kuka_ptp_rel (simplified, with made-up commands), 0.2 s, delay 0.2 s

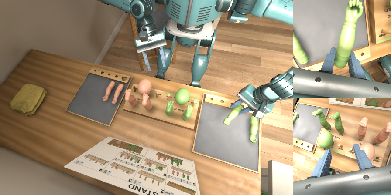R joints 122 43 -103 123 -90 59 -125, 440 -66 260, 45 36 -82, 50 -86 -10, 50. L joints 99 66 -102 100 103 -75 6, 465 301 116, 6 -25 -97, -46 -87 20, 28. Torso joints 327. Base. Camera 803 59 755, -39 -21 -90, -32 95 -8

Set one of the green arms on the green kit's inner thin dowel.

R: PTP_REL {A1 -0.34, A2 1.62, A3 1.71, A4 0.37, A5 0.76, A6 -4.68, A7 -6.61}
L: PTP_REL {A1 -0.79, A2 -1.06, A3 2.12, A4 -0.90, A5 3.95, A6 -0.04, A7 -7.76}
L: GRIP(0.0)
